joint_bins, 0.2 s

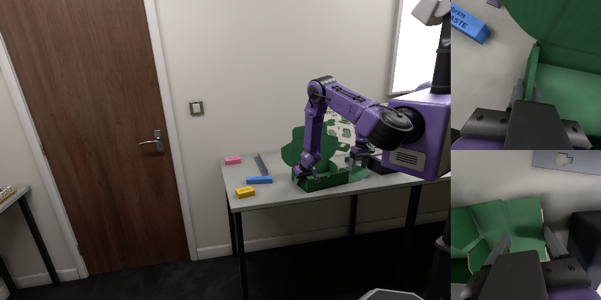R joints 92 49 57 110 -83 -62 95, 436 -178 31, 4 12 -99, -26 -96 -13, 69. L joints 116 -3 9 105 -2 23 -19, 537 153 25, 51 -13 -85, -24 -97 0, 14. Torso joints 822. Base. Camera -370 1048 695, 83 -44 -35, -50 -86 -10

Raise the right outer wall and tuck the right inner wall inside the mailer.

133 136 132 135 133 135 120 185 128 128 128 128 128 128 128 34 128 128 128 128
